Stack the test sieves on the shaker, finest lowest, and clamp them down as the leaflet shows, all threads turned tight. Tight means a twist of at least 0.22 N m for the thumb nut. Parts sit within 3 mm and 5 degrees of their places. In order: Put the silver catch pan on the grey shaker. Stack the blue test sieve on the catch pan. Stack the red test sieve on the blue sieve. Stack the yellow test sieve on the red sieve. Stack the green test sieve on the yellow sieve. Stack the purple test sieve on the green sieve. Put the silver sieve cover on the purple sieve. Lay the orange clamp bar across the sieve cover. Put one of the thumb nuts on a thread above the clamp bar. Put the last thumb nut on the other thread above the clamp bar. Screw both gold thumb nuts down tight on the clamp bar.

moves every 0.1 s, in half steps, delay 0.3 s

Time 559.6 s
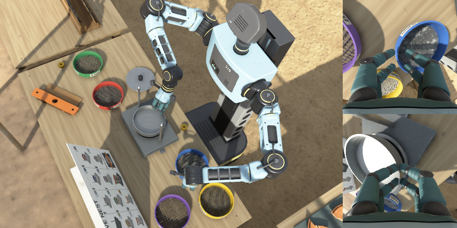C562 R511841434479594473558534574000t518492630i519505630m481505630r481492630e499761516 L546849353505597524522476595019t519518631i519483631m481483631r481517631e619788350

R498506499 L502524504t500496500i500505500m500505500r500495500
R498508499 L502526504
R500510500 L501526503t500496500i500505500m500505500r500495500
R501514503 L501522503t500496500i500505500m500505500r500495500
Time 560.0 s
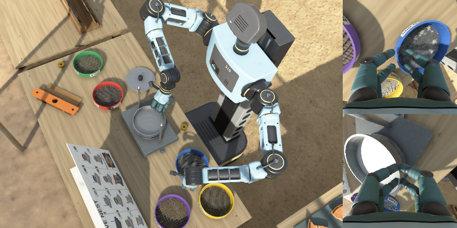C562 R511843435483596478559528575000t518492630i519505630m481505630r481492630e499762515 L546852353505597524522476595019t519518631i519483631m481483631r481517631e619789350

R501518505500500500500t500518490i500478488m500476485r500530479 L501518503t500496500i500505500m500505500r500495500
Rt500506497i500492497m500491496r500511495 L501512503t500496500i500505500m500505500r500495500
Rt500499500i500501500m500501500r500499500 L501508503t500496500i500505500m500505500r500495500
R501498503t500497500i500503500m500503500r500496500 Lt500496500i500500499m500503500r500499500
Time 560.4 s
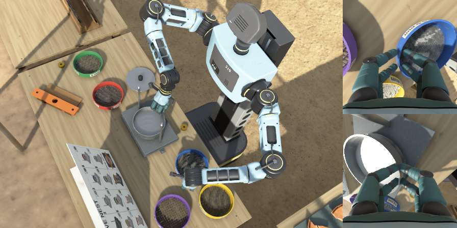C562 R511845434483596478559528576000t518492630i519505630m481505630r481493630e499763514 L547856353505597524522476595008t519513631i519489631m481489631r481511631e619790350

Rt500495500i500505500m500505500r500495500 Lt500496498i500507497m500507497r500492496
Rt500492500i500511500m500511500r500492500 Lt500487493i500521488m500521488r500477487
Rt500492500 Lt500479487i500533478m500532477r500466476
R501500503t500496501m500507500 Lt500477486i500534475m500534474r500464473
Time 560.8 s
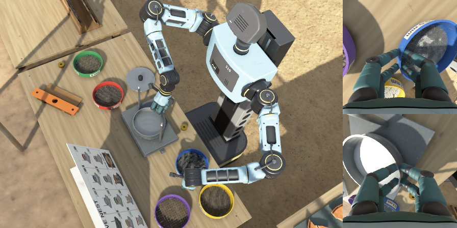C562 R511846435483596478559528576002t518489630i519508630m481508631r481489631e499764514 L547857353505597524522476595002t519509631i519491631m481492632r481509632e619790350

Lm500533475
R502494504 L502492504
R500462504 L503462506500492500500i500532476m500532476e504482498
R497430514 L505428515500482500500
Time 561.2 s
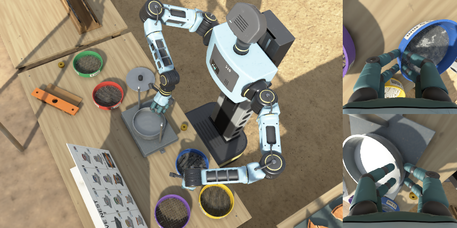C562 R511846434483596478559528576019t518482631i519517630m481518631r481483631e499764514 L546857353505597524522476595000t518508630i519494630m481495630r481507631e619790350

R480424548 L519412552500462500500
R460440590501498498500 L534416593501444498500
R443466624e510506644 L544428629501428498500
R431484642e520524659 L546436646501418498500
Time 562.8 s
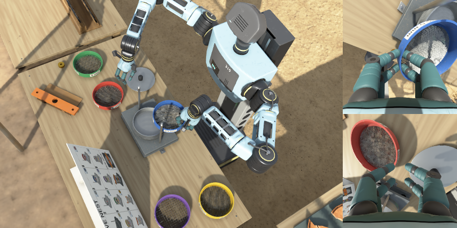C562 R463844477487597480559524577020t518482631i519518630m481518631r481482631e503774554 L534828414479597508409477535000t518508630i519494630m481495630r481507631e595776355

L476526505
hold
hold
Li499532477
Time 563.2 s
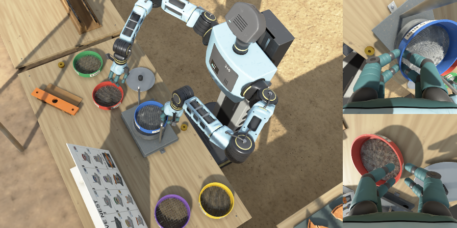C562 R458849477486597480559524577020t518482631i519518630m481518631r481482631e502775553 L519833418478597502403477506000t518508630i519494630m481495630r481507631e584776361

L502500501501500503500
L502498501
hold
hold
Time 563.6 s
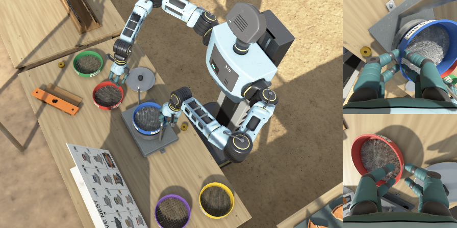C562 R458849477485597480559525577020t518482631i519518630m481518631r481482631e502775553 L518834418477597502403477506000t518508630i519494630m481494630r481507631e583776361

hold
R504498498 L503498499
R505498496 L504498498
Lt501478486i499532477m499532476r499464472
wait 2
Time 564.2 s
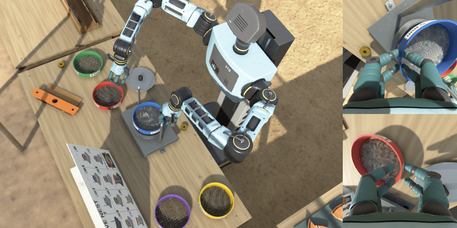C562 R458849477485597480559525577020t518482631i519518630m481518631r481482631e502775552 L518834418476597502403476505000t518508630i519494630m481494630r481507631e584776361

hold
L503502499498500492500
L503506499497500485500
R502504501 L501508498
R500512500 L500510500
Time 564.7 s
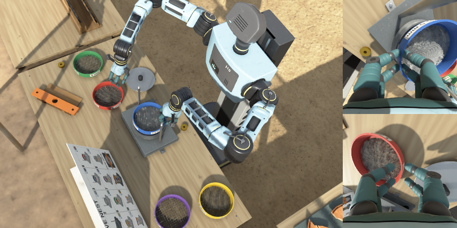C562 R458849477485597480559525577020t518482631i519518630m481518631r481482631e502775552 L518834418476597502403476505000t518508630i519494630m481494630r481507631e584776361

R500520500502500501500 L498508499
R503526499t500505500i500497500m500496500r500504500 L498508499
R503528499 L498508499
R503528499t500505500i500497500m500496500r500504500 L500512500
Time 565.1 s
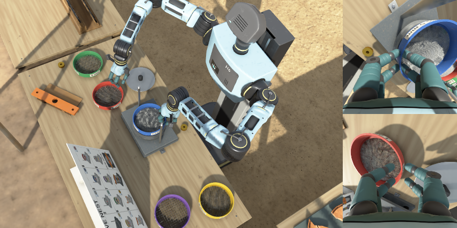C562 R458850477485597480559525577020t518482631i519518630m481518631r481482631e502776552 L518836418483599501402483506000t518508630i519494630m481494630r481507631e581777363

R502524501t500505500i500497500m500496500r500504500 L504516500
R503518502t500505500i500497500m500496500r500504500 L506518501500500500500t501483491i499525485m499526484r499471481
R502512501t500505500i500497500m500496500r500504500 Lt500494497i500509496m500509496r500489495
R503508499t500499500i500497501m500496501r500504501 L504504500t500501500i500499500m500499500r500501500
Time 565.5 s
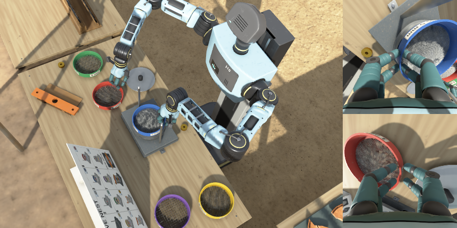C562 R458855476485597481559524577012t518487631i519515630m481514631r481486631e501777551 L518837418483599501402483506000t518508630i519494630m481494630r481507631e581777363

Ri500497501m500496501r500504501 Lt500503500i500497500m500497500r500503500
Ri500496500m500495500r500505500 Lt500505500i500495500m500495500r500505500
Ri500495500m500499500r500505500 Lt500509501i500490500m500490500r500509500
Ri500495500r500501499 Lm500490500r500509500
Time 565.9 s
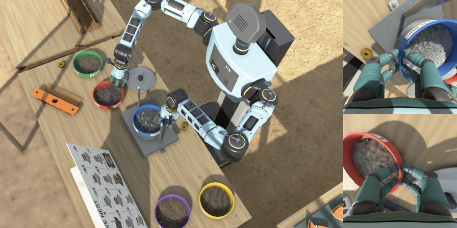C562 R458857477485597481559524577005t518491631i519512631m481510631r481490631e501778551 L518839418483599501402483506001t518509630i519492630m481493631r481509631e581778363

Ri500498500 Lt500504501m500493501r500505500
Rt500510496i500487493m500484492r500516492 Lm500497500
Rt500519490i500474483m500471482r500530482
R503490499m500471482 L503492499
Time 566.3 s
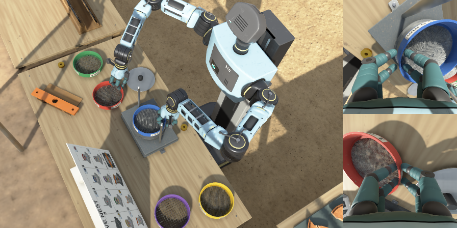C562 R458857477485597481559524577004t518489631i519508632m481509632r481491632e501778551 L518839418483599501402483506018t518518631i519484631m481484631r481517631e581778363

R503456495i500477486m500473484 L505460499501502498500
R505418482t501515492 L516428496500508496500
R511396444500502500500 L555426481499518490500
R519394402500504500500t501516491i500476484m500472482r500529481 L597444463496528486500
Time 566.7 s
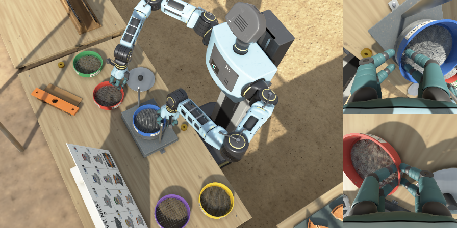C562 R458857477485597481559524577000t518492630i519505630m481507630r481493631e501777551 L518839418483599501402483506020t518518631i519482631m481482631r481518631e581777363

R523400366500506500500t500519490i500473482m500469479r500532478 L628472437496534482500
R527408347500508500500t500521488i500470478m500466476r500535474e479452375 L640494416496536479500
R528412341500508500500t500522487i500469477m500465474r500536472e487454361 L632512398496538479500
R531412340497508501500 L619522384494538478500
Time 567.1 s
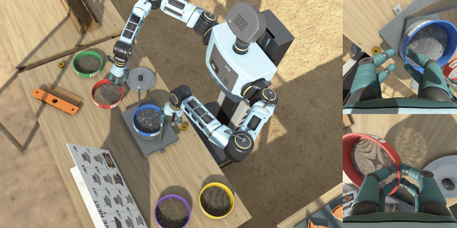C562 R459842468485597481560524577000t518492630i519505630m481506630r481493631e499771543 L527828415488599501402488516020t518518631i519482631m481482631r481518631e590774358

R541414344497508501500 L600530368492538477500
R556416353 L581534357491538476500
R589422380497506501500 L565538349490538478500
R621432412497506501500 L552542343489540480500e576518500
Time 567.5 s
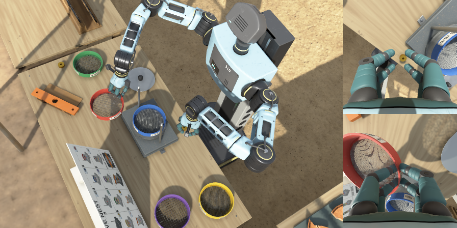C562 R463828442485597483563523574000t518492630i519505629m481506630r481493631e498765521 L547830398498600500406498535020t518518631i519482631m481482631r481518631e611778351

R648450462497508501500 L545544339488540481500
R664468506500508500500e524446511 L542544342485538482500
R671484540500508500500e522446533 L538548352485536482500
R665500557500506500500e520452537 L534552367486532485500
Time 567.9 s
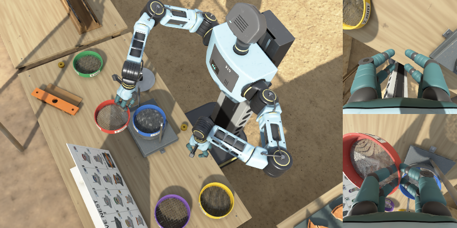C562 R477816423484597483566524571000t518492630i519505629m481506630r481493631e502758508 L557836374509599495416510554020t518518631i519482631m481482631r481518631e625782350

R637534555501506498500 L527554405488524489500
R602566544501506498500 L517550443
R559578529 L508534474
R529570519499502497500 L503520490
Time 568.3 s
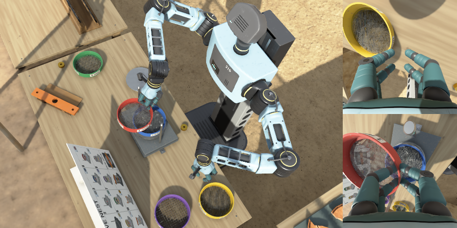C562 R504814428482597483568525569000t518492630i519505629m481506630r481493631e505750513 L562844351516598486429521567020t518518631i519482631m481482631r481518631e630785351

R510546510
hold
hold
Ri500470478r500537471
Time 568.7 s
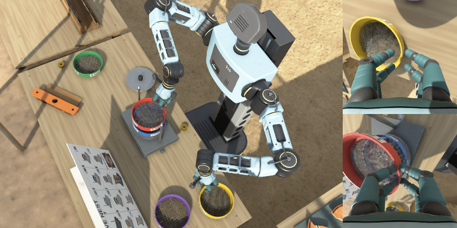C562 R513825432482597484570524567000t518492630i519505629m481506630r481493631e504752512 L564849346517597483433524570020t518518631i519482631m481482631r481518631e630786351

hold
hold
hold
L500498504
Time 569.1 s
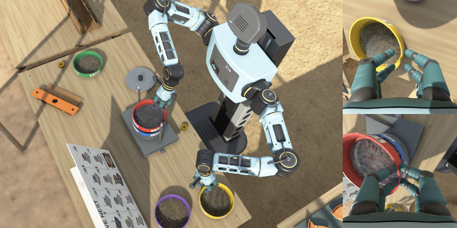C562 R513827432483597484570524567000t518492630i519505629m481506630r481493631e504753512 L564849346517597482433524570020t518518631i519482631m481482631r481518631e631786351

R500498504
L499498506
hold
R500500504
L501498503
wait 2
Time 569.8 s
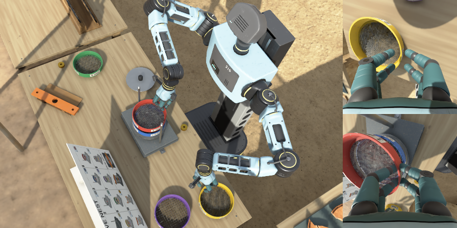C562 R513827432483597484570524567000t518492630i519505629m481506630r481494631e504753513 L564849346517597482433524570020t518518631i519482631m481482631r481518631e630786351

R502502504505500496500t501521488i499470479
R501504505508500493500
R502508504508500493500 L498504499
R501508503 L496512495
R499508502 L496520495
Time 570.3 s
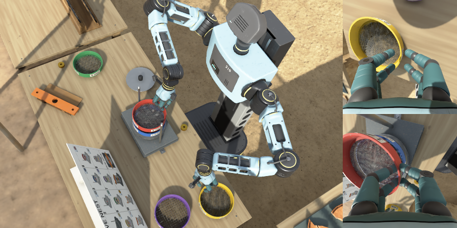C562 R513828432484598485571522567000t518492630i519505629m481506630r481493631e504753512 L564849346517597482433524570020t518518631i519482631m481482631r481518631e630786351

R497508501 L498526499t500495500i500504500m500504500r500495500
R497510501 L500526500
R499512502 L501526503t500495500r500495500
R501516503 L501522503t500495500i500504501m500504501r500495500
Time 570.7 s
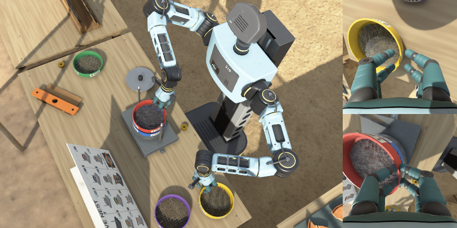C562 R513829432487598488571518568000t518492630i519505629m481506630r481493631e503754511 L563852345517597482433524570020t518518631i519482631m481482631r481518631e629786351

R502518504498500499500t501516492i499477486m499472482r499530480 L501518503t500495500i500504501m500504501r500495500
Rt500506497i500492496m500490495r500511494 L501512503t500495500i500499500m500504500r500495500
R502504504t500499500i500501500m500501500r500499500 L501508503t500495500m500506500r500495500
R502498504500500500500t500497500i500503500m500503500r500497500 L501504503t500496500m500506500r500495500
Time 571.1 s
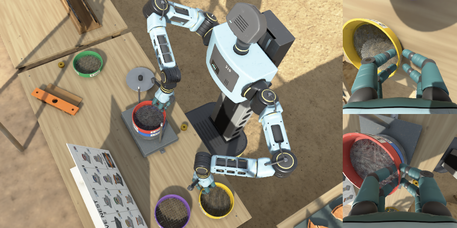C562 R513831432487598488571518568000t518492630i519505629m481506630r481493631e503755510 L563856345517597483433524570009t518511631i519486631m481487631r481512631e629787351

Rt500495500i500504500m500505500r500495500 Lt501496498i500509497m500507497r500493497
Rt500491500i500510500m500510499r500490499 Lt501488493i500522491m500520489r500482490
Rt500492501i500509501m500509500 Lt500481487i500533481m500531478r500471479
Rt500496501m500506500r500494500 Lt500484490i500527485m500528482r500474483
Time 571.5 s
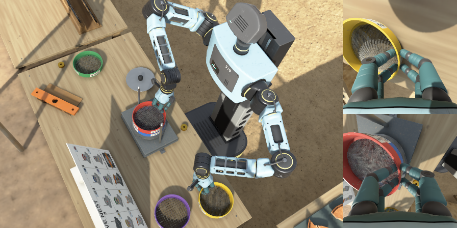C562 R513833432487598488571518568003t518489630i519508630m481509631r481491631e503756510 L563857345517597482433524570005t518506631i519485631m481490632r481507631e628787350

R501500503 Lt500486492i500524487m500525484r500477485
R501494503 L501492503500502500500
R500462504 L500460504500508500500
R498430515i500501500 L496422511500518500500
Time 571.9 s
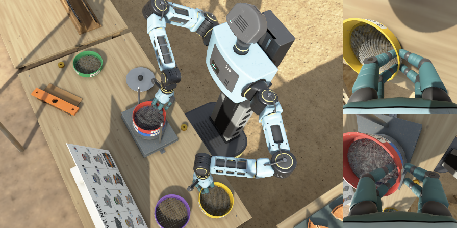C562 R513832432487598488571518568019t518482631i519517631m481517631r481482631e503756510 L563858345517597483433524570000t519504629i519490630m481492631r481505630e628787351

R489424556e506472570 L483388534500536500500
R478440603499498502500e504482615 L471372559500554500500t499486492i500526485m500527482r500476484
R467468640499496502500e502504651 L457366584500568500500t499484490i500529482m500530479r500473481
R457488657497496501500e508528668 L450366596498574499500t499481489i500532479m500533476r500470478
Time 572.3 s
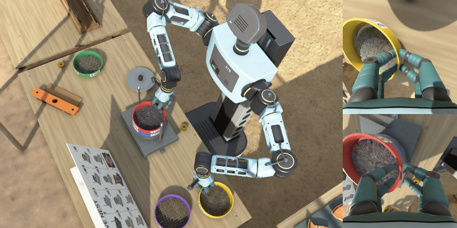C562 R513826433487598488571518568019t518482631i519517631m481518631r481482631e504753515 L562851346515597482437524574000t519504629i519490630m481492631r481505630e630786351

R444502659499496502500e515548672 L445368600498576499500t500480487i500533477m500534474r500469476
R434512656e527566667 L445370600498576499500
R420518648500496500500e538580652 L447372601501576498500t500480488r500469477
R409526639e545588636 L447372601501576498500
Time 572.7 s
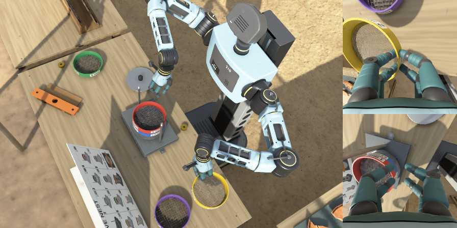C562 R507821454486598486570520569020t518482631i519518631m481518631r481482631e505755540 L555830358508597478466524591000t518504629i519491630m481492631r481505630e624780350

R395532629501496503500e546586609 L447372601501576498500e425428522
R384536618e542576584 L445374605500576500500e426418534
R376540609501498503500e535566559 L438388612500576500500e427408544
R371542601501498503500e526556540 L433406621500576500500e422414552
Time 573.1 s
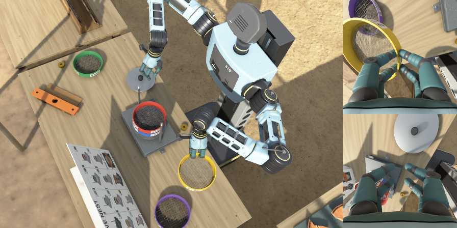C562 R494823476487598484568521570020t518482631i519518631m481518631r481482631e511768563 L547810373498597476506524597000t519504629i519491630m481492631r481504629e613771352

R366546599501498503500 L428436631500576500500e414430559
R364546598500498504500 L423464640502572501500e404450563
R362544597500496504500 L419484647502554501500
R362544597 L418494649
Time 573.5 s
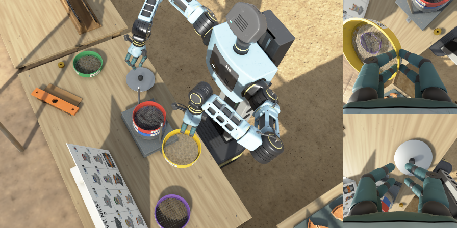C562 R474829493486598483567522571020t518482631i519518631m481518631r481482631e516778571 L536793391489597479545524586000t519504629i519491630m481492631r481504629e600757360

R362544597 L418506649
R366544594500498504500 L421522644t499481489i501533477m501535474
R374548587 L436562616
R389552577501498507500 L457604584e436526551
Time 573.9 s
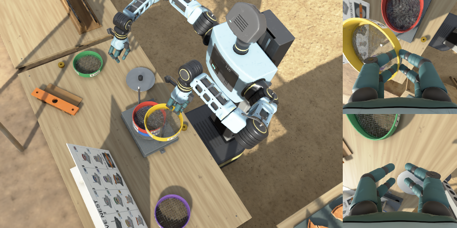C562 R452836508486597482566522572020t518482631i519518631m481518631r481482631e514780570 L523790414485597482567523571000t519504629i519491630m481492631r481504629e583752372

R421550554501498505500 L478632547
R455546530 L493640521
R481532512 L501618507
L503586502501500503500
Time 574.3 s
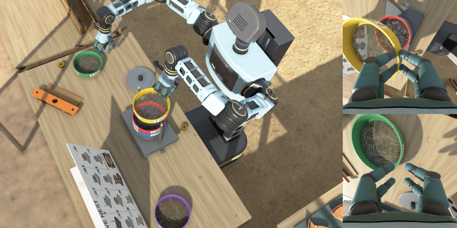C562 R433844521486597481565524573020t518482631i519518631m481518631r481482631e509780564 L513800432485597482568523570000t518504629i519491630m481492631r481504629e571754383

L503550502
Li501533476m501535473
Li501533477m501535473r501470478
hold
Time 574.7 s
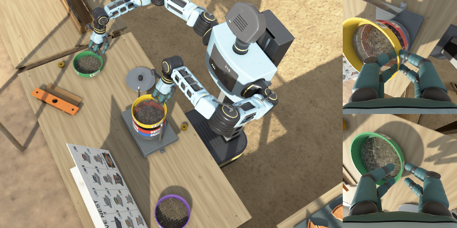C562 R429849523485597482564524573020t518482631i519518631m481518631r481482631e507781562 L512818433484597483567523570000t518504629i519491630m481492631r481504629e568760382

hold
hold
hold
hold
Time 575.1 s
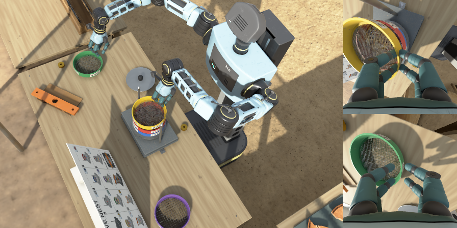C562 R429850524484597482564524573020t518482631i519518631m481518631r481482631e507781562 L512820433484597483567523570000t518504629i519491630m481492631r481504629e568761382

R505496499 L505498496
R506496497 Lt499481489i501533476m501535473r501470478
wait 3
L504502500501500498500
R503498499 L506506501
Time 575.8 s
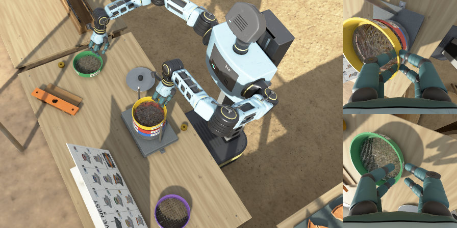C562 R429849523484597482564524573020t518482631i519518631m481518631r481482631e507781562 L513820433484597483567523570000t518504629i519491630m481492631r481504629e568761381

R499504497 L506508501502500497500
R498510496 L504510500
R498520496 L501508498
R499524497t501504500i500495500m500496500r500505500 L500508496
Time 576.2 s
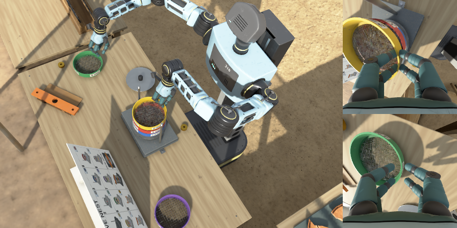C562 R429850523484597482564524573020t518482631i519518631m481518631r481482631e507781562 L513821433485598484568522570000t518504629i519491630m481492631r481504629e568761381

R501526498 L500508496
R503526499t500504500r500505500 L503512499
R503522499t500505500i500495500m500496500r500505500 L504516500
R503518499i500495500m500496500r500505500 L504518500t500486492i501527483m501528481r501477485
